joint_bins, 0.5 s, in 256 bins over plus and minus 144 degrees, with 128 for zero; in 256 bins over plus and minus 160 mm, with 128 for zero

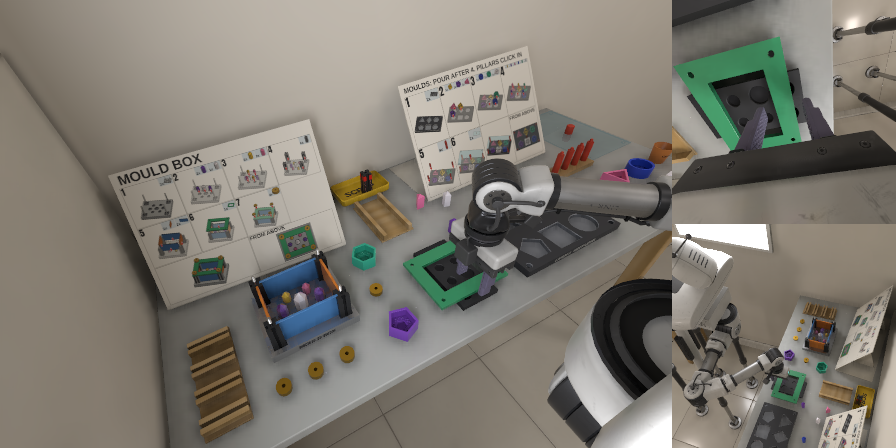R joints 91 91 -84 141 -85 93 -40, 524 -110 41, 0 -1 -100, -100 0 0, 50. Torso joints 554. Base. Camera 237 259 597, 70 -25 -67, -43 -90 -11

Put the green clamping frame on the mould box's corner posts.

128 127 126 128 126 127 128 23 128 128 128 128
